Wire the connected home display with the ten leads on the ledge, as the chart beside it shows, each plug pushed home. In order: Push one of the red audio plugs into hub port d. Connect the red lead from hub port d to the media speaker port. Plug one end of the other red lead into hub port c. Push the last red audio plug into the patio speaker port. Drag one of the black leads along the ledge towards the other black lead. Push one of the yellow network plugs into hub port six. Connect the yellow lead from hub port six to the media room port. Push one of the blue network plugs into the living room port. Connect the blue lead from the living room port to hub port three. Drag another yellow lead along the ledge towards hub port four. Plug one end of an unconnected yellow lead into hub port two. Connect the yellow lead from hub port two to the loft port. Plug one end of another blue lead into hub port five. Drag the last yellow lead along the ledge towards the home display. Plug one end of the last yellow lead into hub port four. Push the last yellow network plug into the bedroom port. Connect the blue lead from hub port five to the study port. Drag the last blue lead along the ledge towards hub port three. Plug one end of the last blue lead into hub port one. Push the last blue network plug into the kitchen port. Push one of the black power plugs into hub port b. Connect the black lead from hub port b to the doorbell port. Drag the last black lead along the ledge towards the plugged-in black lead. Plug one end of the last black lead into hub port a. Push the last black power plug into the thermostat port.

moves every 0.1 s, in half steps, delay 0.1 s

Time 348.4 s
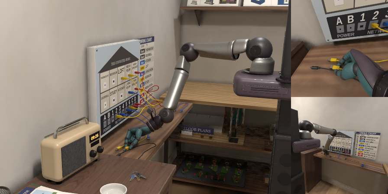C514 R481653626459572444419500559003t516533625i516558626m506544571r490540562l479539557e557544677

Rm500500497l501501497
Rm500500497r500500497
hold
Rm500500497r500501497l500500498
R503498500t501518494i503482493m500500497
R503492500t502528489i505474487l500501498
R503484500t503532486i506469484m500500497r499501499l500501499
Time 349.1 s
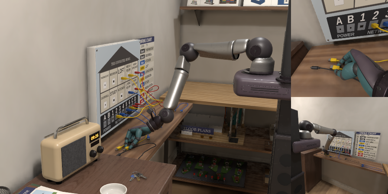C514 R481653626459572444419500559003t516533625i516557626m506544566r490541558l479540553e557544677

R501470501500504500500t502525490i505476489r499501499l500501499
R500458503500508500500t501517495i503485494m500501498r500501499l500501499
R500444506500514500500t501516495i503485494m500501498r500501499
R501436507500522500500r500501499l500501499
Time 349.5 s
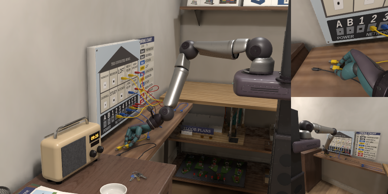C514 R481648626458572445421500561003t516533625i517557626m506545563r490542557l478541551e556538677

R499430511500530500500e492438485
R499430514500536500500t501518494i502483493e493442483
R500430521500540500500t502521493i503480492r500501500
R501434526500544500500t502524491i503477490
